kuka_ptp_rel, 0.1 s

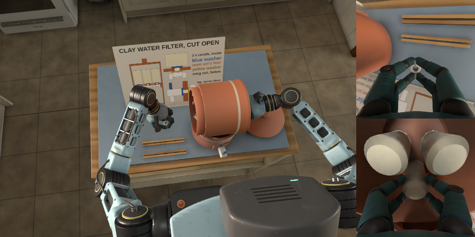R joints 13 45 -28 103 119 -64 16, 415 -77 1030, -3 97 -24, 99 0 -10, 36, tips 18 -26 131, 19 26 131, -19 24 130, -19 -24 130. L joints 27 25 -30 92 54 -103 -54, 448 147 907, -15 -28 -95, -7 96 -27, 0, tips 19 6 131, 19 -8 131, -19 -7 131, -19 7 130. Torso joints 794. Base. Camera 110 136 1941, 32 -4 -95, -13 -99 0

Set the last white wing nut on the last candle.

R: GRIP(20.2)
L: PTP_REL {A1 -0.48, A2 1.03, A3 1.43, A4 -1.22, A5 6.33, A6 0.92, A7 5.64}
L: GRIP(0.1)
